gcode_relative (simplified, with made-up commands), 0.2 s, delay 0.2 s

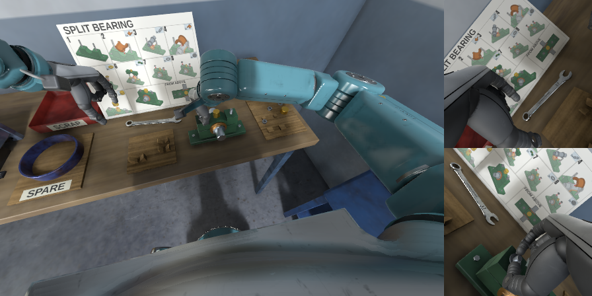R 496 -17 96, 0 0 -100, 97 24 0, 6, tips 18 32 107, 18 61 107, 6 45 63. L 496 216 180, 0 0 -100, -98 21 0, 40, tips 16 -9 124, 15 -84 126, 6 -43 74. Base. Camera 155 -14 449, 52 -11 -85, -20 -98 0

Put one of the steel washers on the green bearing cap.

T1 G91 G1 X0.0 Y0.0 Z0.0 A0.0 B0.0 C0.0 S0.0
T2 G91 G1 X0.0 Y0.0 Z0.0 A0.0 B0.0 C0.0 S39.5
